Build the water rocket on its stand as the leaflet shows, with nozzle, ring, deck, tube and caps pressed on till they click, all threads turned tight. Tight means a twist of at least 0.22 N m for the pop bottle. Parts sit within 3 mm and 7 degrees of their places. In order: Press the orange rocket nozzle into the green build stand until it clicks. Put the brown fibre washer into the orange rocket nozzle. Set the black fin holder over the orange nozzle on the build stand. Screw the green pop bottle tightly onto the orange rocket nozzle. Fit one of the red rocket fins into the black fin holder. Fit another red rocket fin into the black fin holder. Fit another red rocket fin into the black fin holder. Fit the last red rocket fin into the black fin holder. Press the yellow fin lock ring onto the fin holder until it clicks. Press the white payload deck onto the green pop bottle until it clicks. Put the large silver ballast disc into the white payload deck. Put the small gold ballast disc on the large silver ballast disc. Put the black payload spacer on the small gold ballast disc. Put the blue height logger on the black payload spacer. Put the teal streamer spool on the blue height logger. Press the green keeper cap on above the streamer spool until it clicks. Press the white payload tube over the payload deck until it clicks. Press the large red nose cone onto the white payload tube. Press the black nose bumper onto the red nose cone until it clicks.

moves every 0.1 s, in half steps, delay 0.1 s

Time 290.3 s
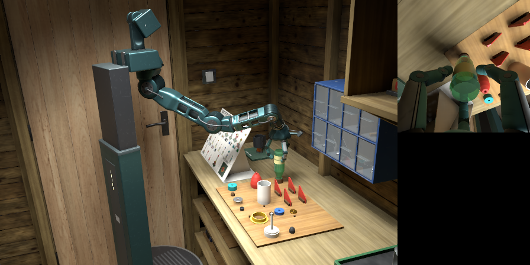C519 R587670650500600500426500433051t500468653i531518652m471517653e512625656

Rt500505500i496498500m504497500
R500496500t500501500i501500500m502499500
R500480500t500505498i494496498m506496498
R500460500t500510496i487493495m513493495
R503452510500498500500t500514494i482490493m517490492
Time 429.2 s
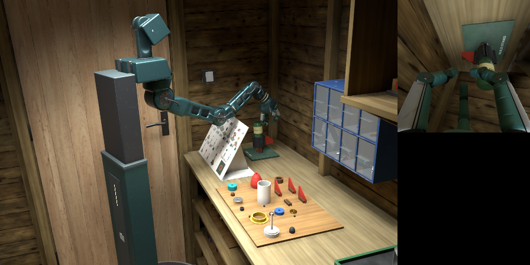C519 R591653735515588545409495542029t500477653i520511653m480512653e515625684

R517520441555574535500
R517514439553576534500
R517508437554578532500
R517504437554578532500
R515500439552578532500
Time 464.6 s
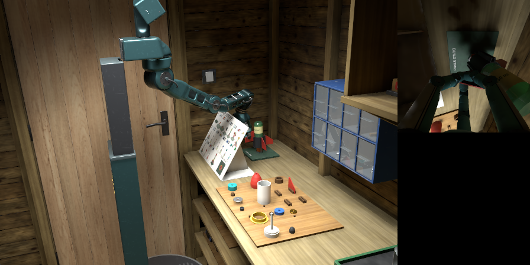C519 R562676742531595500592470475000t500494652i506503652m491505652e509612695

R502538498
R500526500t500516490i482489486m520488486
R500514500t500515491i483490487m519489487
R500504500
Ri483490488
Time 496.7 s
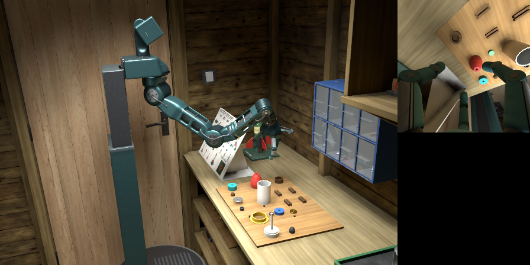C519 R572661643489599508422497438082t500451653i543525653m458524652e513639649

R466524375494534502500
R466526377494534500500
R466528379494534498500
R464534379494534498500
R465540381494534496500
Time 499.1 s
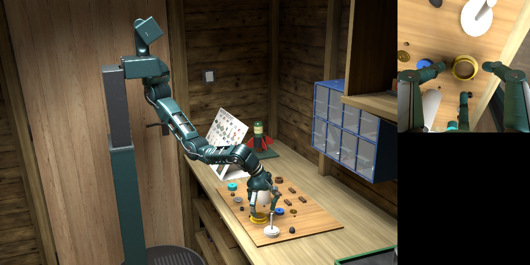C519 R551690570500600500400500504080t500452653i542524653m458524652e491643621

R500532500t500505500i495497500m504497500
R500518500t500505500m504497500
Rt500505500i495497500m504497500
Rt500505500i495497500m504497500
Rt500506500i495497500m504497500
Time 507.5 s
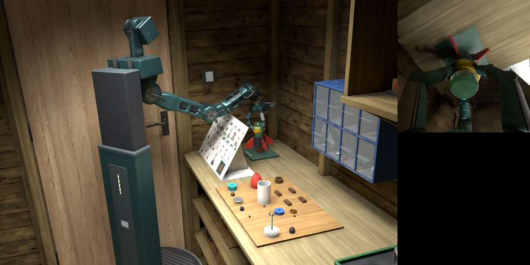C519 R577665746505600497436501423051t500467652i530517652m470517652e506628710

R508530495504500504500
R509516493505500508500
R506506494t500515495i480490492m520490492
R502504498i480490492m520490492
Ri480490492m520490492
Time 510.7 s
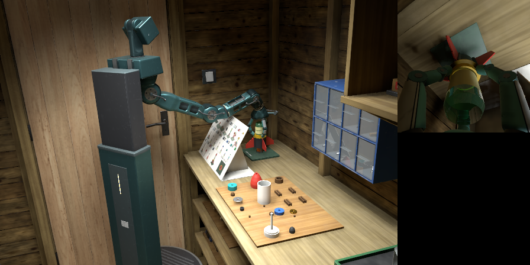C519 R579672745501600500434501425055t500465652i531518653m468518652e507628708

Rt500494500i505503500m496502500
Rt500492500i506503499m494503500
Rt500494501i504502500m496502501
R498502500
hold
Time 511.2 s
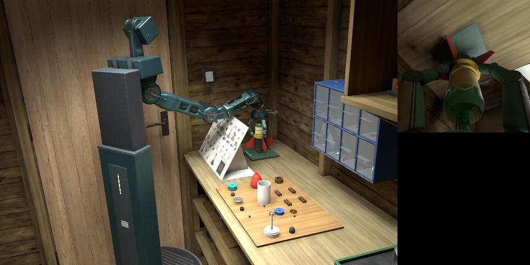C519 R579672745501600500434500425067t500458652i536521652m463521652e507628708

hold
hold
R500478500t500494500i505503500m495503500
R500456500t500489500i510506500m490506500
R500440500t500489500
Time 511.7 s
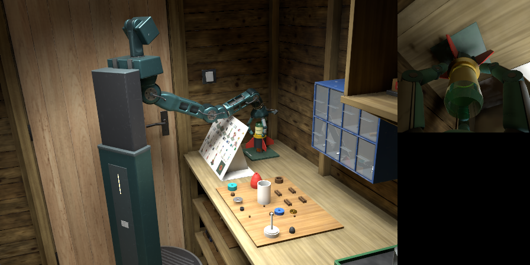C519 R579669745501600500434501425074t500454652i539523652m461523653e507628708

R500432500t500494500
R500426500
R500428500
R502434494500502500500
R507442485
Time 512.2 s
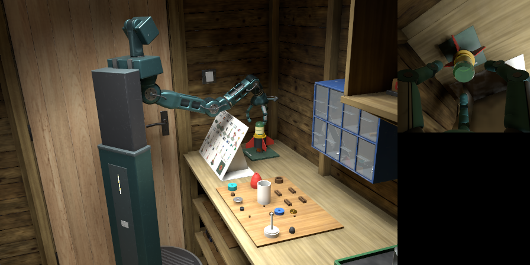C519 R579650745501600500433501425091t500446653i547527652m453527652e510620710

R511470469500506500500
R514504453500508502500
R520532431500512502500
R525548412500516500500
R522556397500518500500
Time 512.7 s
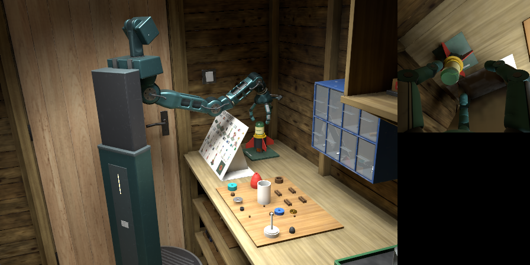C519 R583649732500600500428500431091t500446653i547527652m453527652e512618704

R517558393500518500500
R512554397500516500500
R507548408500514500500
R501536432500512500500
R500524456498508500500
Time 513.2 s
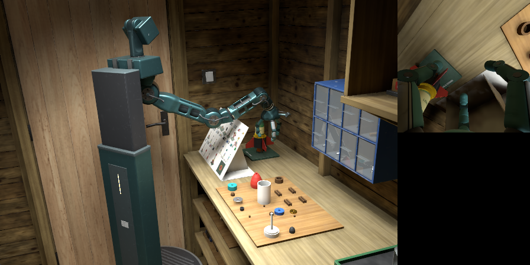C519 R586664705500600501418500443091t500446653i547527652m453527652e511629689

R500512478498504500500
hold
hold
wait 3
R500498502
hold
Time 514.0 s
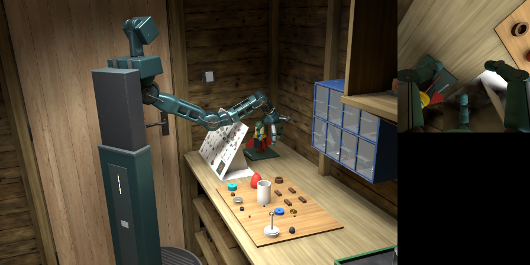C519 R586666700500600500416500445091t500446653i547527652m453527652e510631686

hold
hold
B498500497
B493500487
R500498498 B485500472
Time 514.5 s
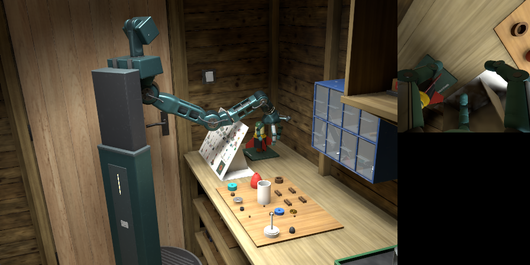C519 R586666699500600500416500446091t500446653i547527652m453527652e510631686

B477501458
R499496490 B470501446
B465502438
B462502431
R498500500 B461503429
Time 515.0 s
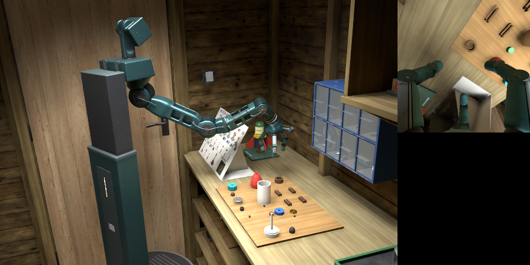C519 R581666655500600500407500463091t500446653i547527652m453527652e504631661

B461503430
B463502433
B466502440
B471502448
R500500504 B477501459
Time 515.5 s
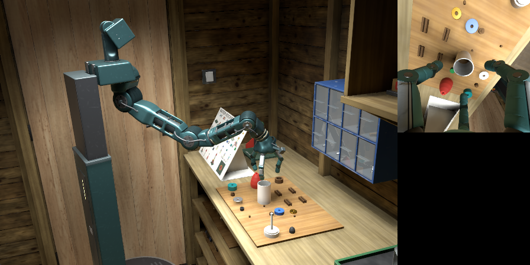C519 R560666600500600500401500488091t500446653i547527652m453527652e487631624

B485501474
R504502506 B493501487
R505502508 B503500491
R506502506 B514500481
R504502500 B526500463
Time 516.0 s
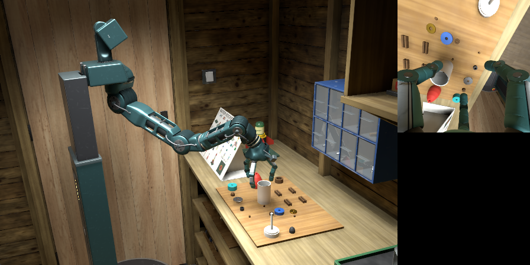C519 R552665586500600500400500496091t500446653i547527652m453527652e479631613

R504502496 B536499447
B543498436
B546497432
R500502498 B546497433
B542498439
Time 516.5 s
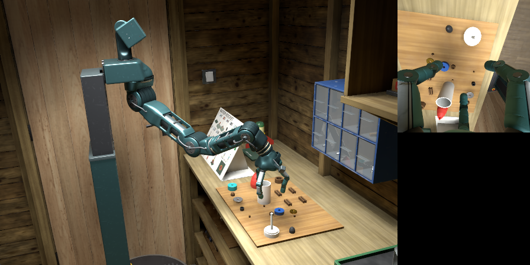C519 R558666561500600500401500517091t500446653i547527652m453527652e491631604

B535498450
R498498502 B525499463
B513499481
hold
R496496504
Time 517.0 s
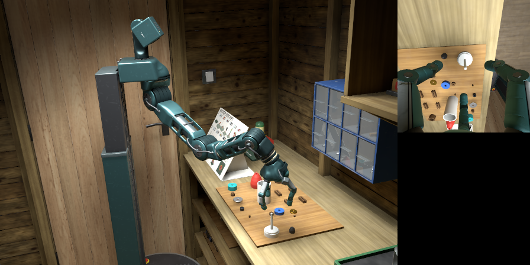C519 R559666543500600500405500531091t500446653i547527652m453527652e500631594

hold
hold
hold
hold
hold
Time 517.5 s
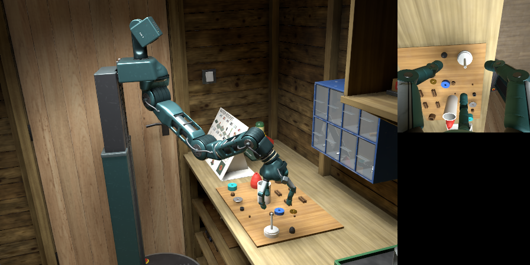C519 R559666544500600500405500530091t500446653i547527652m453527652e500631594

hold
R496518502t500503500i497498500m503498500 B500500500
R496540502t500505500i495497500m504498500
R496560502t500505500m504498500
R496572502t500505500i496497500m504498500
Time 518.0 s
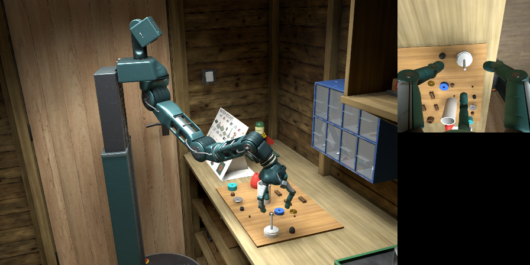C519 R559671544500600500405500530085t500449653i543525652m456526652e499633595

R496578500t500505500i496498500m504498500
R498580500t500505500i496498500m504497500
R500574500t500505500i496498500m504497500
R500562502t500505500i496498500m504497500
R500544500t500505500i496498500m504497500
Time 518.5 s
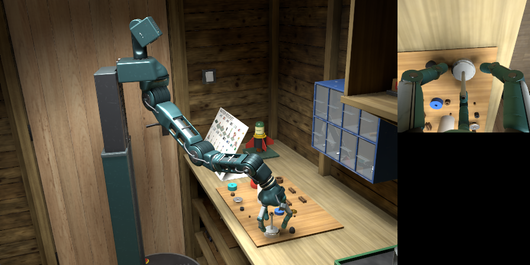C519 R558692544500600500405500530071t500457653i538522652m461522653e496639598

R500528500t500505500i496498500m504497500
R500514500t500505500i496498500m504497500
Rt500505500i496498500m505497500
Rt500505500i496498500m505497500
Rt500505500i496498500m505497500
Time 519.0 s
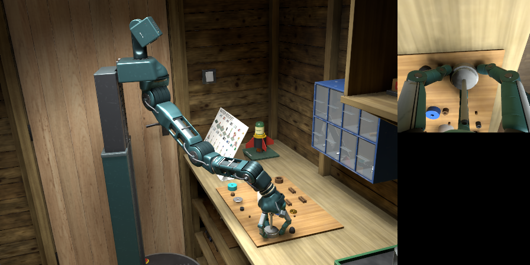C519 R558698544500600500405500530056t500465653i532519652m468519653e496640598

Rt500502500i496498500m501499500
Rt500505498i493496498m507496498
Rt500511496i486492495m515492494
Rt500516494i480489492m521488491
hold
Rm519489493
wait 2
R502478500500498500500
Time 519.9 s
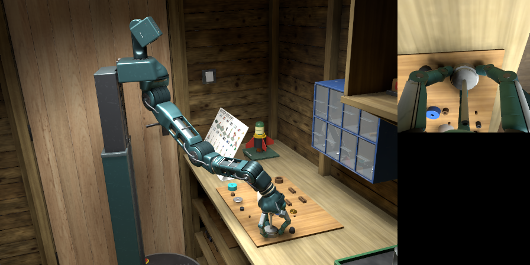C519 R558698545500600500405500530051t500468652i530517652m470517652e496640598

R506452506
R522434528500494498500
R538428553500488500500
R552432578500482500500
R560442597502478500500
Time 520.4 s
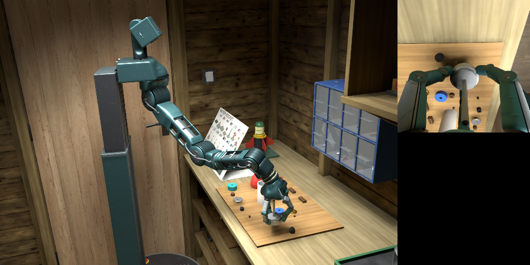C519 R562685550501600500403501525051t500468652i530517652m470517652e498639600

R560452607502476500500
R555456611500478500500
R549460616500478500500
R543462618502476500500
R539464619502476500500
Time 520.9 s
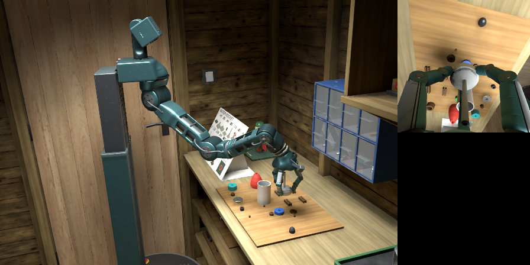C519 R578671580501600500400501504051t500468652i530517652m470517652e508639612

R536464621500476500500
R530466623500476502500
R526466624500476500500
R522466624500476500500
R520468626502476500500
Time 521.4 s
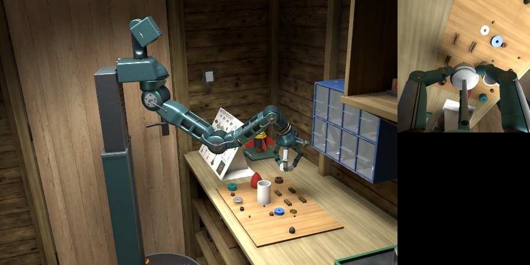C519 R587662614501600499402500481051t500468652i530517652m470517652e516638628

R518472628502476500500
R516474628500474500500
R514474628500474500500
R510478629502476500500
R508478629502476500500
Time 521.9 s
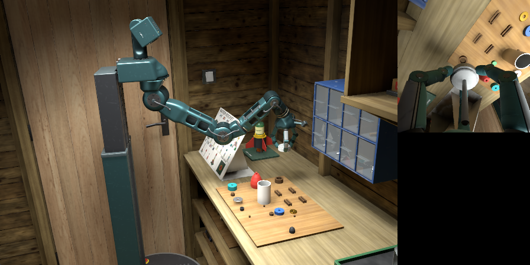C519 R592654649500600499409500458051t500468652i530517652m470517652e522634645

R506482629500476500500
R502482631500476500500
R498484630502476500500
R494486630502476500500
R488488627502476500500
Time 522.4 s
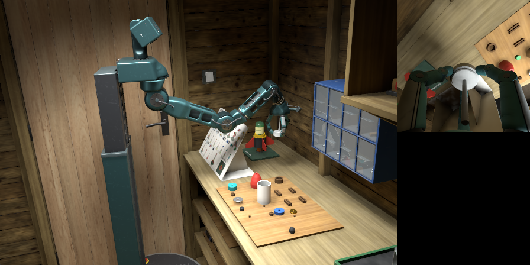C519 R593649685500600500421500438051t500468652i530517652m470517652e524626664

R482488629502476498500
R478490629500476498500
R470492628500478500500
R464494624502478500500
R461498615502478500500
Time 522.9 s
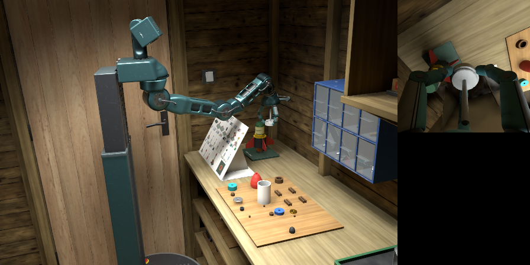C519 R588646721500600500437500422051t500468652i530517652m470517652e522616683

R460502599500482498500
R468510572500486498500
R478516544502492500500
R490512519502496500500
hold
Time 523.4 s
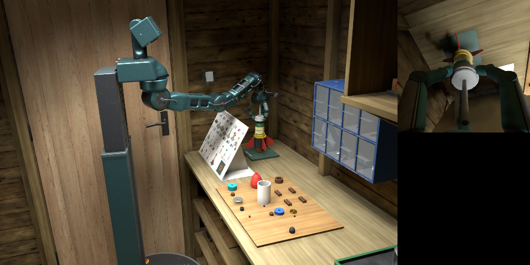C519 R579648745500600500450500413051t500468652i530517652m470517652e517611695

hold
hold
R502510500
R504520500500500498500
R502520498
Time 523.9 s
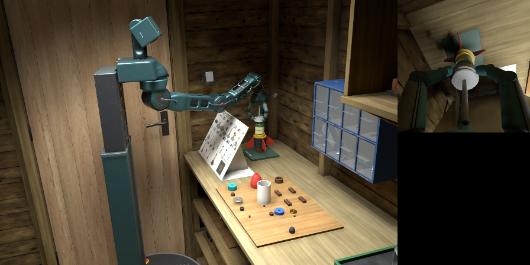C519 R579649745500600500451500413051t500468652i530517652m470517652e517611695

R502516500
R500516500m518488493
R498516500500500498500m518488493
R500510500m518488493
Rm518488493
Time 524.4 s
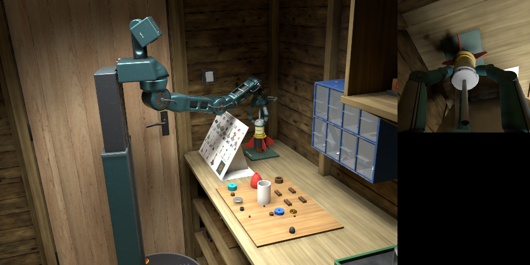C519 R579654745502600500451501413051t500468652i530517652m470517652e516615694

Rm518488493
Rm518488493
Rt500519493i477487490m523485490
R500504500t500531486i463479478m537477478
R500506500t500538479i456475468m544473468
R500512500m545473467
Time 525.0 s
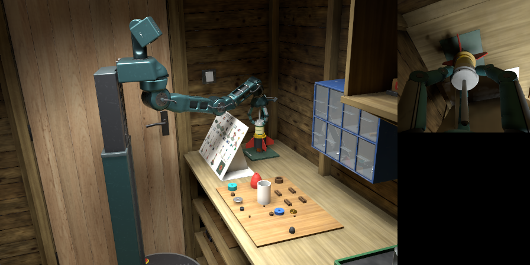C519 R579654745502600501451502413050t500468652i529517652m471517652e516615694

R500518500t500538479m545473467
R500528500m544473468
R500538500m544473468
R500544500
R500544498
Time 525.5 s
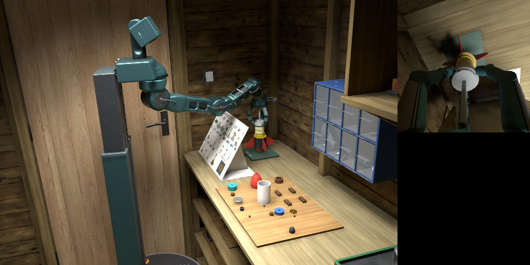C519 R579655746503600502451503413049t500468651i529516651m471517651e516616694

R500536498
R500526500
R500518500
R500514500
R500512498
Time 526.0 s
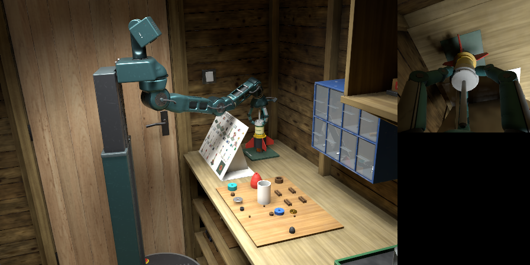C519 R579655746503600501451503413049t500468652i528516650m471517651e516616694

hold
hold
R500502498
R500494498
R502494500
hold
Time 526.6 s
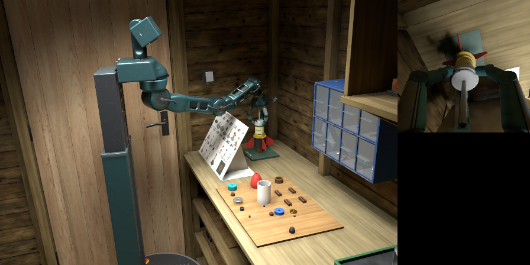C519 R579654745502600501451501413049t500468652i528516650m471517651e516615694

R498496500
hold
hold
R500490500500500502500
R498478500
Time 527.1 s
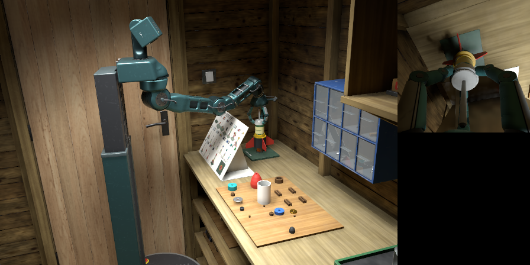C519 R579654745502600500451501413049t500468652i528516650m471517651e516615694

R498474498500500502500
R498478498
R500486500500500502500
hold
R500500500
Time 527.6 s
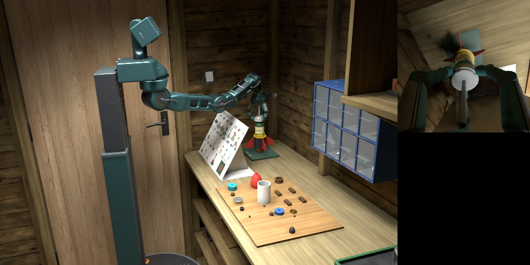C519 R578648745500600500451500413049t500468652i528516650m471517651e517611695

hold
R500502500
R502512500502500498500
R502520498504500496500
R502522498
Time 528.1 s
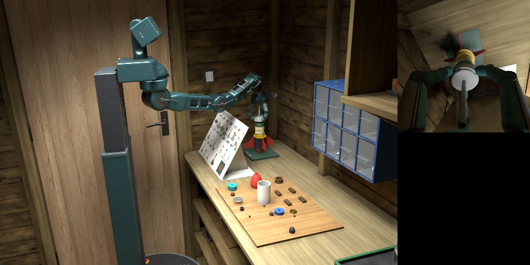C519 R579649745501600501451501413049t500468652i528516650m471517651e517612695

R502520500
R500518500
R500516500
R500510500
hold
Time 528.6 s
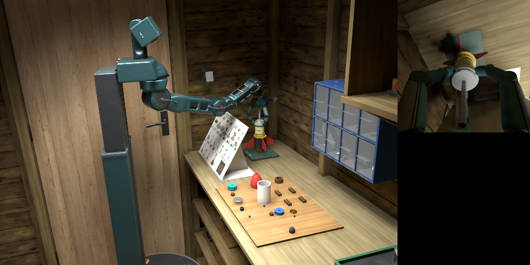C519 R579655745502600502451503413049t500468652i528516650m471517651e516616694

hold
R500506500t500540476i455474466m547473463
R500508500t500542474i453473463m549472460
R500514500
R500524500i453473462
R500536500500500502500
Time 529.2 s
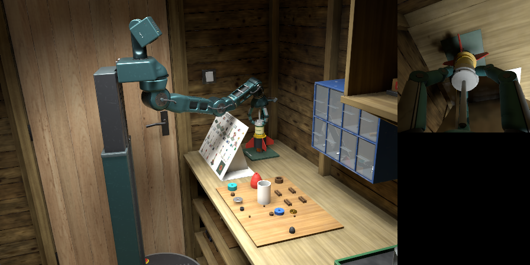C519 R579655745502600503451503413048t500469651i528516650m471517651e516616694

R500548498
R500554498
R500556498
R502546500
R500534500
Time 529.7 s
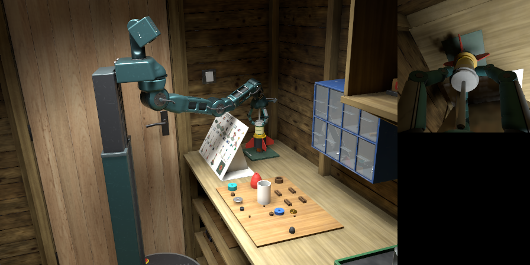C519 R579656745503600504451506413048t500468651i528516650m471517650e516617693

R500522500
R500514500
R500514498
R500514498
hold
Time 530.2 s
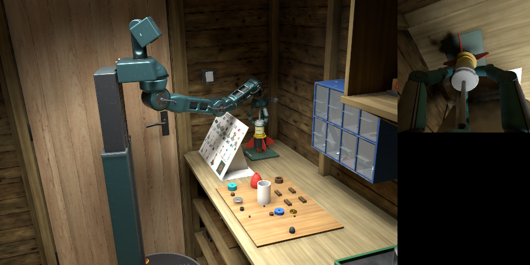C519 R579655745502600503451503413048t500468651i528516650m471517650e516616694

hold
R500504500
R500494500
hold
R500494500
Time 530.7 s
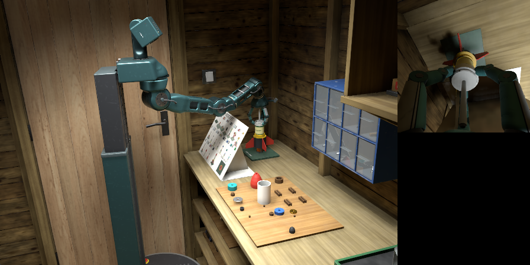C519 R579655745501600502451502413048t500468651i528516650m471517651e516616694

hold
hold
R500498500t500534483i461478475m541476474
R500500500t500512496i485491495m516491495
Rt500499500i500500501m500500501
Rt500499500i501500500m499500500
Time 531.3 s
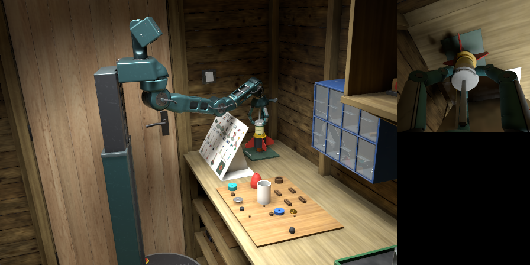C519 R579655745501600503451503413050t500467651i529517651m470517652e516616694

Rt500499499i501500499m499500499
R500500500t500499499i501500499m499500499
R500486500t500494500i504502500m496502500
R500468500t500493501i506503501m495503501
R500448498
R500434498
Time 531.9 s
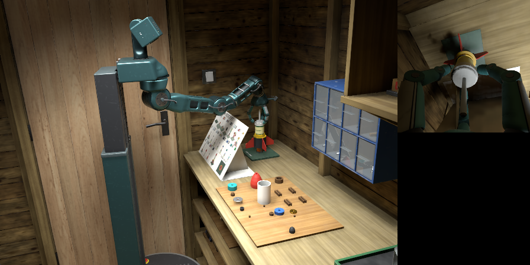C519 R579652745501600503451503413062t500461652i534519651m466520652e517614694

R500430500
R500434500
R498448500i500500501
R498462500
R500480500
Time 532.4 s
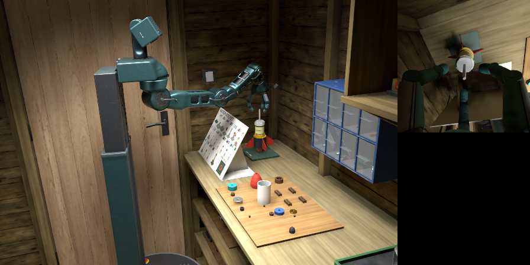C519 R579634745501600503451503413067t500458652i537521652m463521652e519604695

hold
hold
R512506481500502500500t500502501i497498500m502499500
R522512456502506500500t500504501i495497500m504498500
R534522424502510500500t500505500m504498500
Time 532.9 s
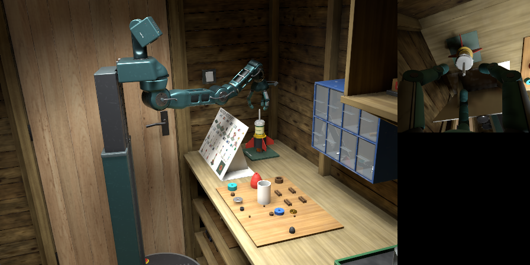C519 R580632744501600502450503413067t500459652i536521653m464521652e520602695

R542528401504510500500t500504500i497498500m504498500
R539530385504512502500t500510497i488493496m511494497
R534532376502514502500t500501500i499499500m502499500
R526532374502512500500
R520532371502512498500
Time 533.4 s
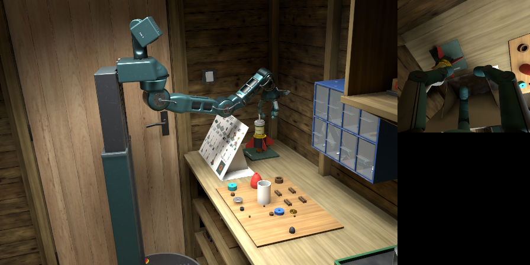C519 R590640717501600505441505419046t500468651i526515651m473516651e525615678

R510532370502512498500
R502532370502512500500
R494532371502512500500
R486530372502512498500
R474530372500514498500
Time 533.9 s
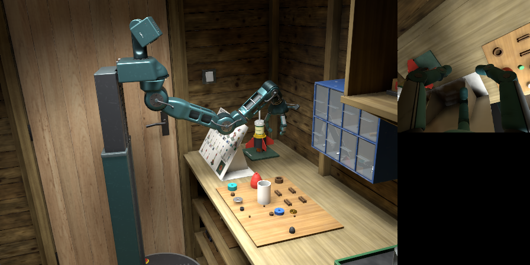C519 R592648681503600508432508427054t500464653i530518653m469518652e524629657

R466530375500512498500
R458528378500512498500
R449528380498512498500
R441528385498512498500
R433528390498512498500
